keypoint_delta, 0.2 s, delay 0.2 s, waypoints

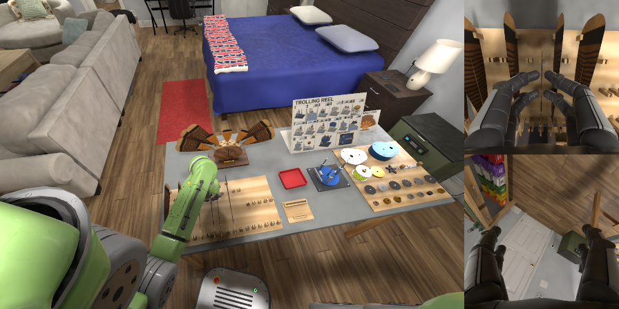R 772 527 -87, 64 77 -2, -50 44 75, 126, tips 18 -74 147, 18 74 147, -18 74 147, -18 -74 147. L -100 724 338, -2 99 11, 99 0 17, 7, tips 19 11 147, 18 -11 146, -18 -11 147, -18 11 146. Base. Head 12 52. Camera 803, 0 79 62, 100 0 0

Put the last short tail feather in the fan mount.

R499499500t500500500i500500500m500500500r500500500 L500508501504500499496500497t500500500i500500500m500500500r500501500 B500500500 E500500
